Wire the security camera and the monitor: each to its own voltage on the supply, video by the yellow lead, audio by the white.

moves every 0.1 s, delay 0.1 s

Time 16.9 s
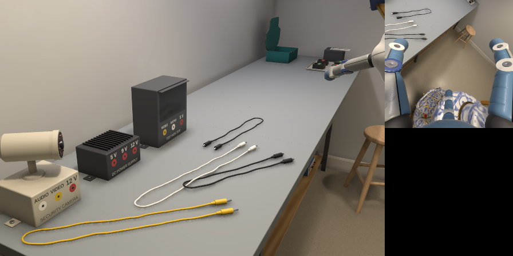C522 R579536396518545587598496482142t500418647i571541647m429541647e642475348

hold
B503499502
B510496507
B518492513
B527488519
B535485524
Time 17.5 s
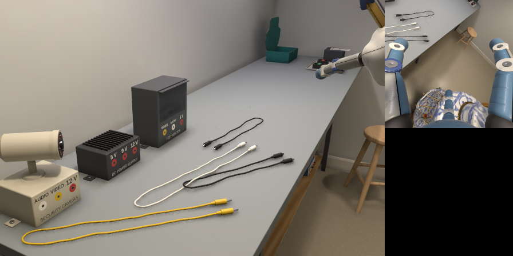C522 R576536399516545588599496484142t500418647i571541647m429541647e640475352

B540483528
B543482530
B545482531
B545482531
B542483529
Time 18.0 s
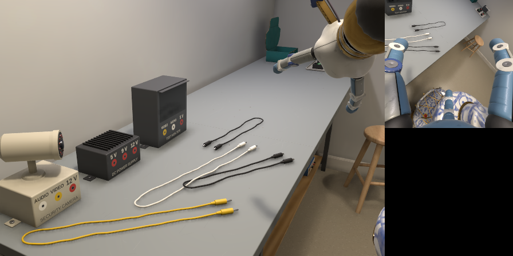C522 R559536412506545589600496496142t500418647i571541647m429541647e629475371

B537485526
B529488520
B521491514
B512494508
hold
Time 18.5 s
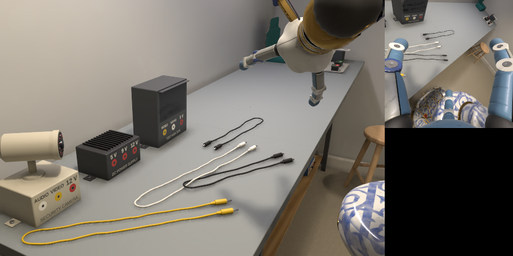C522 R546536420499545589600496503142t500418647i571541647m429541647e619475386

hold
hold
hold
hold
hold
R500498500
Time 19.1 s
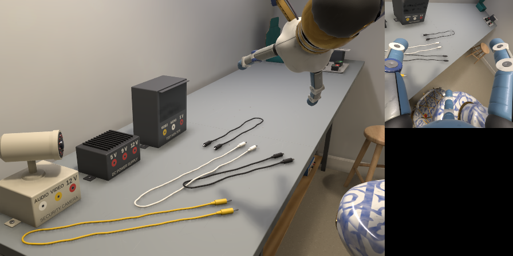C522 R546536420498545589600496504142t500418647i571541647m429541647e618475387

R500492500e500492500
R500484500e500483499
R500478500e500479501
R500474501e501479505
R501477501e501480503
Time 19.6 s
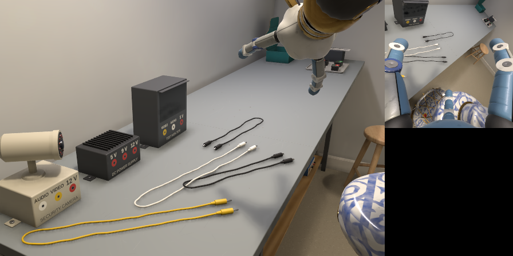C522 R546529420498545589600496504142t500418647i571541647m429541647e618469387

R501480500e500481500
R500482500e500481499
R500487500e499482495
Re499489495
hold
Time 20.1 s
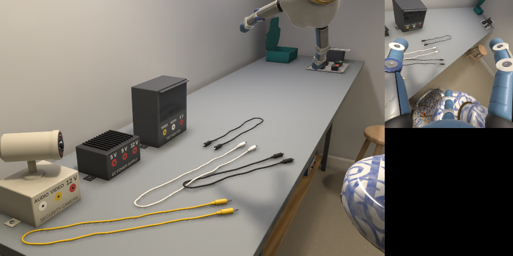C522 R546518420498545589600496504142t500418647i571541647m429541647e618458387

hold
hold
hold
R497504501t500504500i497498500m503498500
R495509501t500509500i492495500m508495500
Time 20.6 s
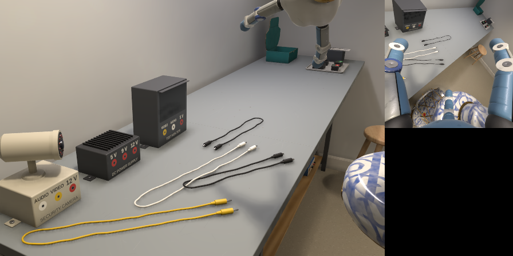C522 R546518420498545589600496504142t500418647i571541647m429541647e618458387

R496507500t500512500i490494500m510494500
Rt500510500i491495500m509495500
Rt500508500i491495500m509495500
Rt500506500i491495500m509495500
Rt500505500i491495500m509495500
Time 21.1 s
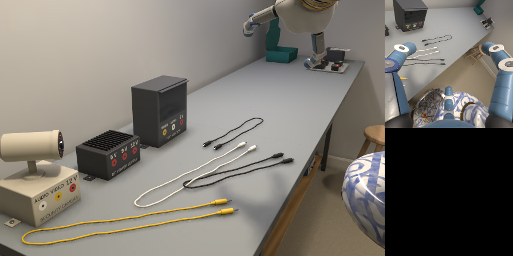C522 R545521420499545589600496503122t500431647i560534647m440534647e617459382

Rt500506500i491495500m509495500
Rt500507500i491495500m509495500
R500500500499501501500t500507500i490495500m510495500
R500499501497502504500t500508500i490495500m510495500
R498499502494505508500t500508500i490494500m510494500
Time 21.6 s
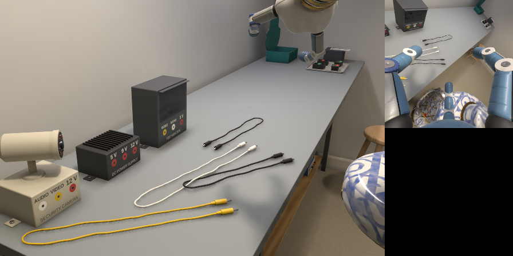C522 R544521420499546589600497503092t500442647i545526647m455526647e617459383

R497500503490509511500t500508500i490494500m510494500
R496501503487513514500t500508500i490494500m510494500e496496524
R494503505484516518500t500509500i489493500m511493500e494496530
R491506506481521519500t500512500i489493500m511493500e491497533
R489509506480526518500t500512500i489493500m511493500e485499535
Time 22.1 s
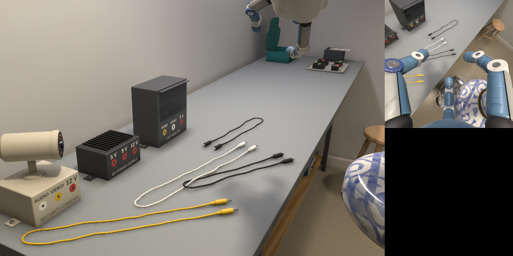C522 R542522421502564577596520481062t500454647i531518647m469518647e616457394

R486514507479530517500t500513499i494497499m506497499
R483520505479534515500t500513499i494497499m505497499e474504536
R480525505481538511500t500513500e467508534
R478531504484542507500t500506498i489494496m511494496e460513530
R477536503488544504500t500500501i499500500m501500500e456517523
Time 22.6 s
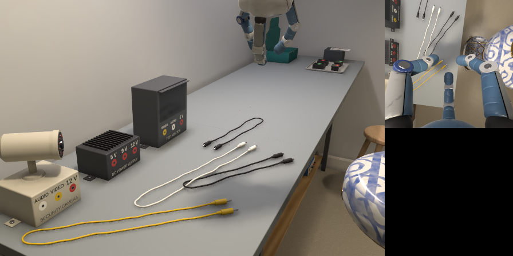C522 R535532423516590541557525422032t500473646i520511646m480512646e603458414

R477541502493545500500t500501500i499500500m501500500e453521516
R477544500498545497500t500514495i488493493m512493493e451524507
R478546499503543495500t500501500i503501501m498501501e452527499
R481546499508540494500t500500501e455528492
R483544500512538494500e459529485
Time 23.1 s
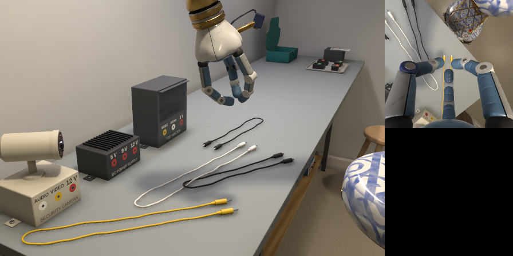C522 R522555423538592508477518404011t500484644i510506642m489506642e575471421

R485541500516535495500e463529480
R486537500518530496500e469528476
R487531500519526498500e474526474
R489526500519522499500e480524475
R490520499517518501500e485520477
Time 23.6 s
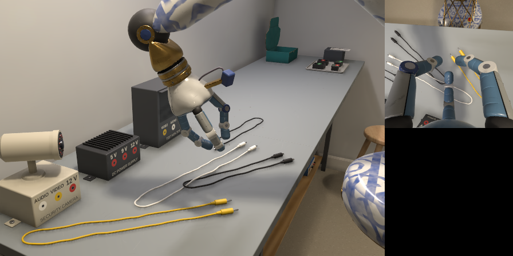C522 R515576422550586505432543441027t500478647i519511646m482511646e555488410

R491515499514513502500e489516479
R494510499511509501500e492512483
R496506500507506501500e495508489
R498503500504503501500
hold
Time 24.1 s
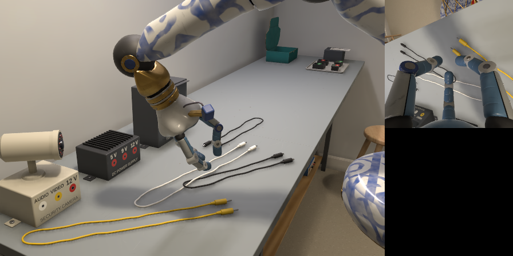C522 R510585422552584514419554477027t500478647i519511646m481511646e549497400

hold
hold
R500511501
R500523502
R500533504
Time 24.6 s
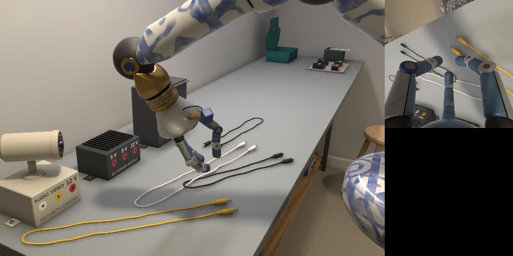C522 R510586422552584515419554478027t500478647i519511646m481511646e548498399

R501536504
R501530503
R501520503
R501510502
hold
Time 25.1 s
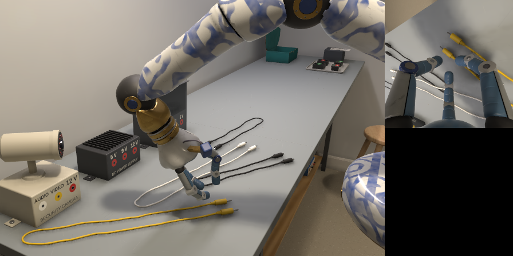C522 R510603424553584515419555478027t500478647i519511646m481511646e544507401

hold
hold
R503507500500499500500t500503500i498499500m502499500
R506514500500498500500t500505500i496498500m504498500
R507514501t500505500
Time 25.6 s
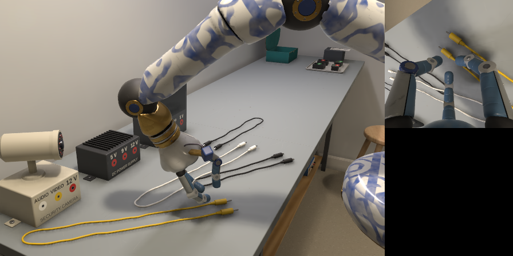C522 R511606424552584515419554477027t500479647i519511646m482511646e544507401

R506511501t500505500i496498500m504498500
R504507501t500505500i496498500m504498500
R503504501t500505500i496498500m504498500
R502502500t500505500i496498500m504497500
Rt500505500i496498500m504498500
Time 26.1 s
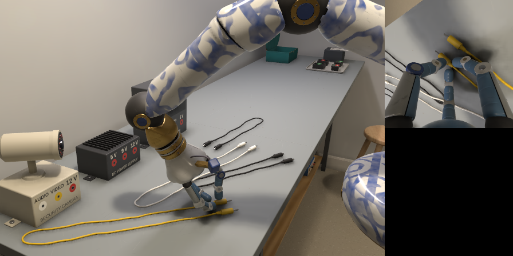C522 R513611425552584515419554476014t500486647i514508646m487508646e543508400

R500501500t500501500i496498501m504498501
Ri496498500m504498500
Ri499500500m504497500
Rt500506497i494497497m505497497
Rt500508496i492496495m508496495
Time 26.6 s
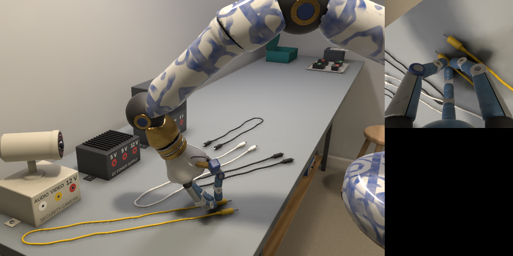C522 R513611424552584515419554476005t500488647i510505647m491505647e543508400

R500500500
R500496500i492496496
R500491500t500505498m505498497
R501486500t500505498i493497497m506497497
R501483501t500506498i492496496m508496496
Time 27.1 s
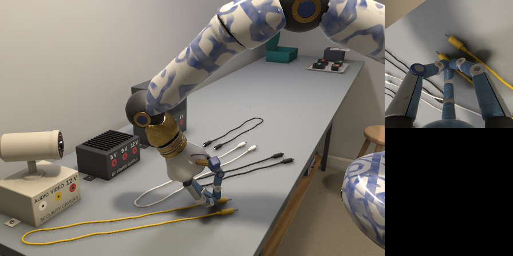C522 R513609424552584515419554476000t500492646i508503646m494503645e544507400

R500485501t500507497i491496495m509495495
R499489500t500508496i490495494m510495494
R500495500i489494493m511494493
R500498500t500509495i488494492m512494492
Ri487493491m513493491
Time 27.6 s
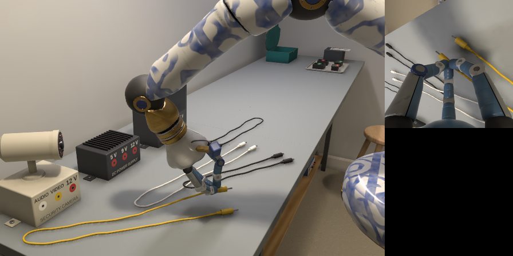C522 R513603425552584515419554476000t500493646i507503646m494503646e546503400

Rt500510494i486493491m514492491
R499499500t500511494i485492490m515492490
R495494498500499500500t500512493i484492489m516491489
R489489496500497500500i483491488m517491488
R481488491500491500500t500513492i482491487m518490487
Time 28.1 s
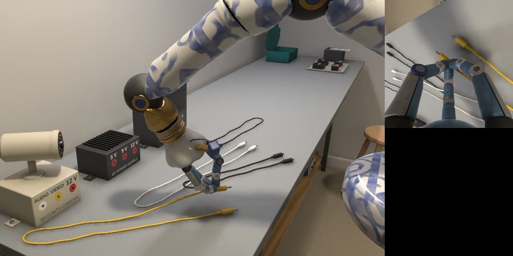C522 R512602424552584516420554476000t500493645i507503646m494503646e546503400

R476489488500484500500t500514491i481490486m519490486
R477492488500479500500t500515491i479490485m520489485
R481495490500477500500t500515491i479489485
R483497491500476500500t500516490i478489483m522488483
R485498492500476500500i477488482
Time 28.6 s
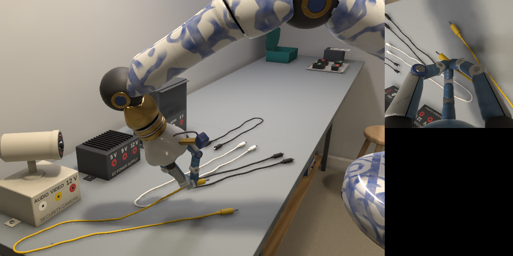C522 R502597420546584528429554455000t500494645i507503646m494503646e545506395

R486498492500477500500t500517489i476488481m523487481
R486498493500476500500t500518488i475487480m524487480
R486499492500476501500t500519488i474487480m525486480
R486499493500476501500t500519487i474486478m526486478e507492487
R486499493500476500500i473486478
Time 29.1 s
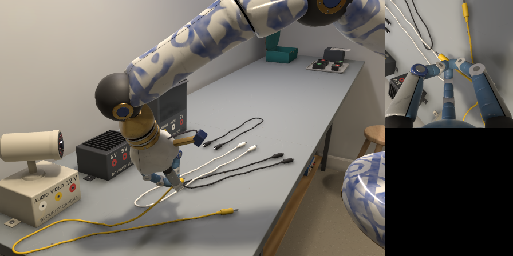C522 R492596415526584547460554426000t500494645i507503646m494503646e547504389

R486500493500476500500t500519487
R486500494500476501500
R486500494500476501500
R486500494500476500500
R486500495500476500500
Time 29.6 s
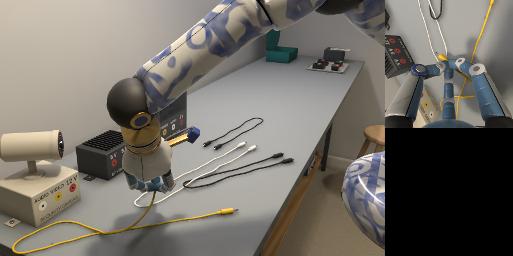C522 R483596412503584554497554416000t500494645i507502646m494503646e550499385

R486500496500477501500
R486501496500476501500
R485502496500476500500
R485501496500476500500
R486501497500476501500
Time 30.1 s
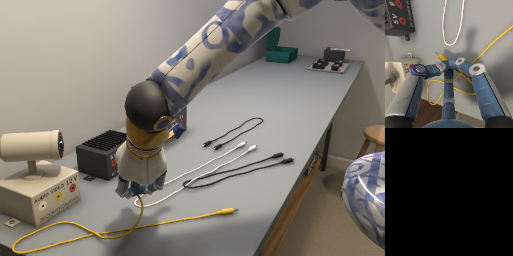C522 R474596409478584550535554423000t500494645i507502646m494503646e553495386

R485501498499477501500
R483502498499477500500
R481504498500477500500m526485478
R475505499500478500500t500503499i492497496m507496496
R470506501499480500500t500511494i482491488m517490488
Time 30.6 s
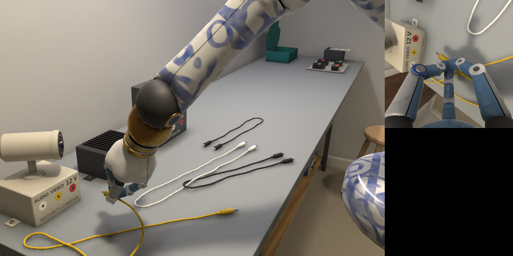C522 R464598407459584535565554447000t500494645i507503646m494503645e553493392

R468507504499488501500t500519487i473486478m526485478
R471507506499495501500
R479505506
R487504506
R494502503
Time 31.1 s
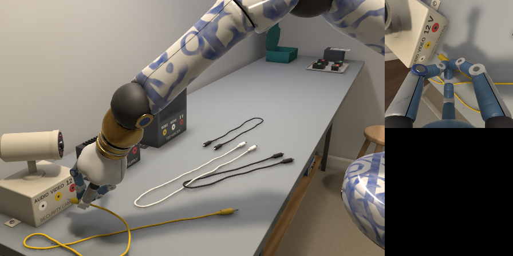C522 R450601408453584526575554461000t500494645i507503646m494503646e546503401

hold
hold
hold
R497500501501502501500
R495501501501504502500
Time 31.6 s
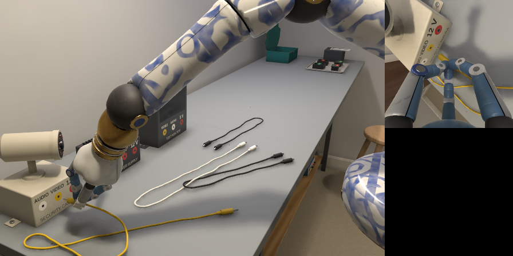C522 R447602409453584525574554460000t500495645i507503646m494503646e545504402

R494502500501504502500
R494501500501503502500
R495500502501502501500
R496500503
R495499503
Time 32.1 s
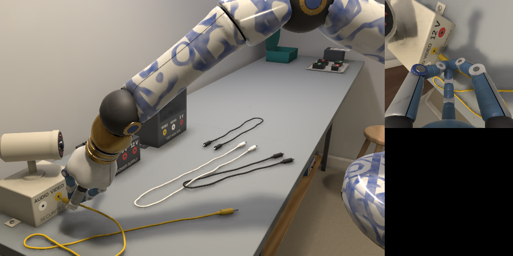C522 R444602410452582530570557457000t500495645i507503646m494503646e543508399

R495499503
R494499504t500518488
R494500504
R493499504
R493499504
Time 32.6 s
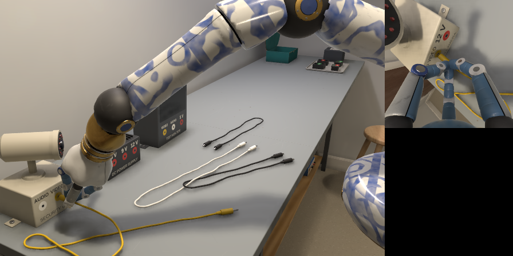C522 R442602411452583530570556457000t500495644i507503646m494504646e542510401

hold
hold
hold
R495499504
R494499504
R493499505
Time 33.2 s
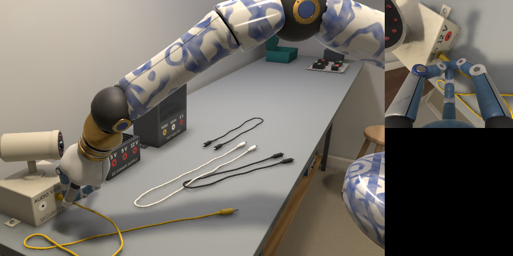C522 R441602411452583530571556457000t500496644i507505646m494505646e542511401

R492499506
R491499506
R493499504
R493499505m526482477
hold
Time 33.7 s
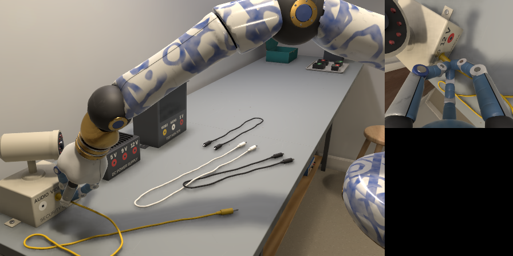C522 R440602412453583530571556457000t500497643i507506646m494506646e541513402

R496500503
R497500502
hold
hold
R499500500500500500500
hold
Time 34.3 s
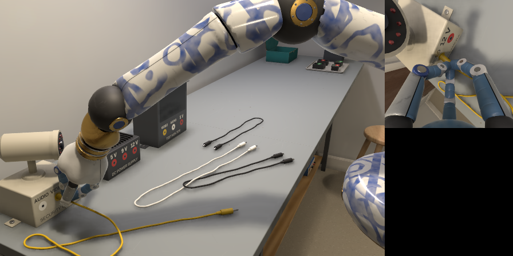C522 R440602412453583530571556457000t500497643i507506646m494506646e541512402

R499500501
hold
hold
R500500500500500500500
hold
hold
hold
R500500500
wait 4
Rt500511492i479488483m520487483
Rt500497499i494497494m504496494
Rt500485502i509505500m490505500
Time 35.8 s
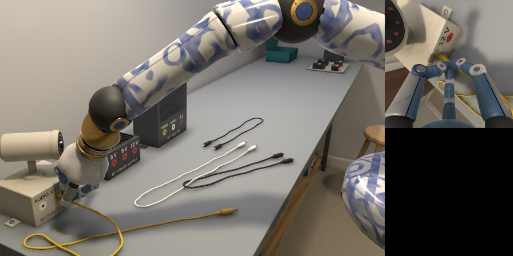C522 R440602412453583530571556457000t500496644i507504646m494505646e542512402

Rt500484503i512508501m487507501
Ri513509502
Ri508505502
Ri503502501
R501499500t500499500
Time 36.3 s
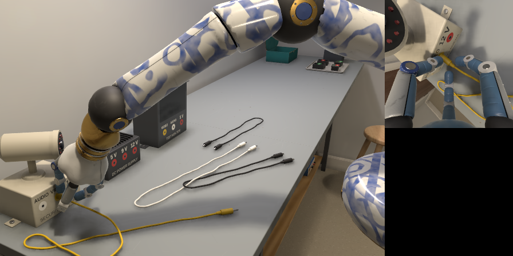C522 R440602412453583530571556457025t500480647i518511646m483510646e542512402

R504494499i499499500
R508487497
R518479494
R528472491500501500500
R535471491500509500500
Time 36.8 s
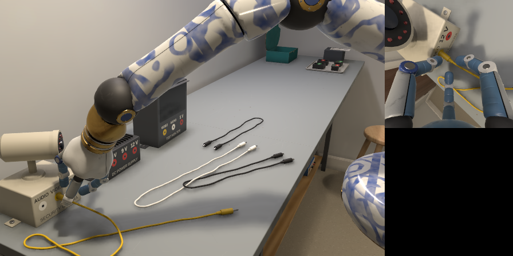C522 R444597410452583530571556457027t500478647i519511647m481511646e545504401

R537475494500519499500
R533482495500525499500
R526488497500527499500
R521493499500527499500
R520496499500528499500
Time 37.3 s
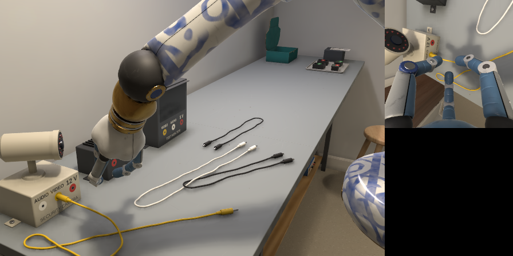C522 R463585407464583543552556435027t500478647i519511647m481511646e554491392

R520497499500528499500
R520497500500528499500
R519498501500527499500
R519500501500527499500
R519501502500528499500
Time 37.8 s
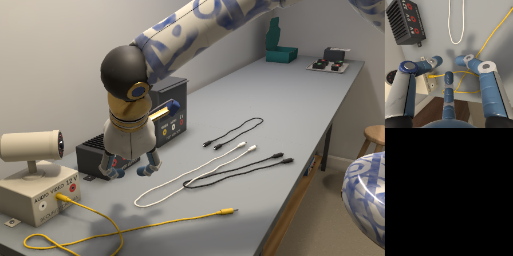C522 R474583408490584554513555417027t500478647i519511647m481511646e552495387

R519502502500527499500
R519503502500527499500
R519503503500527499500
R519504504500527500500
R519505504500528500500
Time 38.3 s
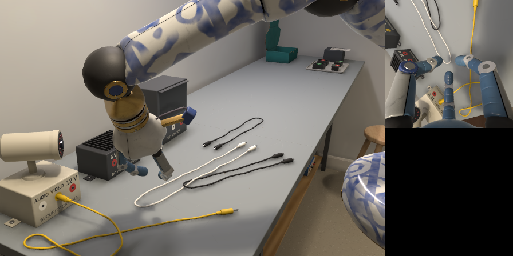C522 R484584409516584552475555420027t500478647i519511647m481511646e548501387

R518507504500527499500
R518508505500527499500
R518508505500527500500
R519509505499526500500
R522513506499526500500
